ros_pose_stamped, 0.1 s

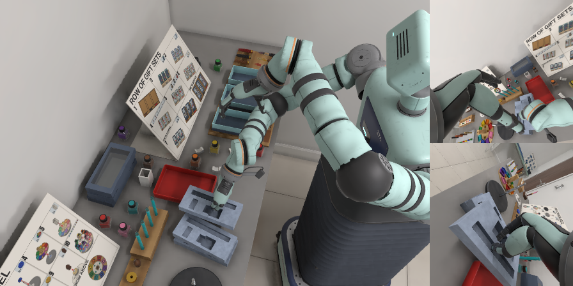R 541 80 92, 25 -12 -96, 46 89 1, 2, tips 12 29 104, 14 48 105, 5 38 53. L 471 8 434, 0 0 -100, -100 0 0, 81, tips 13 10 103, 18 -89 104, 3 -90 105. Base. Camera 566 646 1142, -2 -61 -79, -100 4 0
right_pose: {position: {x: 0.5406, y: 0.0796, z: 0.0922}, orientation: {x: 0.235, y: 0.962, z: -0.031, w: 0.138}}
right_gripper: {position: 0.0015}
right_thumb: {thumb_x: 0.0124, thumb_y: 0.0290, thumb_z: 0.1042}
right_index: {index_x: 0.0138, index_y: 0.0484, index_z: 0.1052}
right_middle: {middle_x: 0.0051, middle_y: 0.0379, middle_z: 0.0525}
left_pose: {position: {x: 0.4714, y: 0.0080, z: 0.4343}, orientation: {x: 0.707, y: -0.707, z: -0.001, w: 0.002}}
left_gripper: {position: 0.0806}
left_thumb: {thumb_x: 0.0127, thumb_y: 0.0103, thumb_z: 0.1033}
left_index: {index_x: 0.0178, index_y: -0.0890, index_z: 0.1043}
left_middle: {middle_x: 0.0034, middle_y: -0.0895, middle_z: 0.1053}
base: {forward: 0.0000, left: 0.0000, turn_left: 0.000}

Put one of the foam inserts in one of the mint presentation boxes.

right_pose: {position: {x: 0.5231, y: 0.0242, z: 0.0956}, orientation: {x: 0.226, y: 0.964, z: -0.035, w: 0.135}}
right_gripper: {position: 0.0000}
right_thumb: {thumb_x: 0.0144, thumb_y: 0.0470, thumb_z: 0.0972}
right_index: {index_x: 0.0158, index_y: 0.0324, index_z: 0.0982}
right_middle: {middle_x: 0.0051, middle_y: 0.0379, middle_z: 0.0523}
left_pose: {position: {x: 0.4713, y: 0.0071, z: 0.4344}, orientation: {x: 0.708, y: -0.707, z: -0.002, w: 0.001}}
base: {forward: 0.0000, left: -0.0002, turn_left: 0.000}
